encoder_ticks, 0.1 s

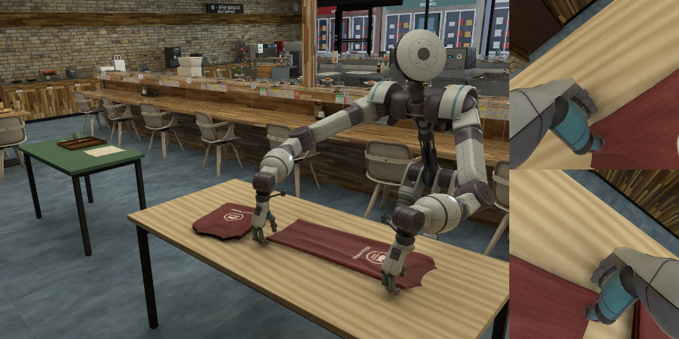R joints 94 32 -77 54 71 -71 22, 877 -290 36, -47 1 -88, 88 0 -47, 48, tips 21 25 153, 30 94 155, 5 92 155. L joints 72 26 -29 63 37 -89 11, 842 314 36, -46 0 -89, -89 1 46, 48, tips 21 -25 153, 30 -95 155, 6 -92 155. Torso joints 450. Base. Camera 2152 931 909, -67 -68 -30, -71 71 -4
3115,2414,1168,2662,2858,1242,2302,48,21,25,153,30,94,155,5,92,155,2869,2339,1715,2766,2466,1033,2168,48,21,-25,153,30,-95,155,6,-92,155,450,0,0,2048

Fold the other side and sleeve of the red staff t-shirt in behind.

3117,2406,1168,2648,2859,1240,2295,49,21,24,153,29,97,156,5,92,155,2876,2335,1713,2754,2464,1035,2165,50,21,-24,153,30,-98,155,5,-92,155,450,0,0,2048
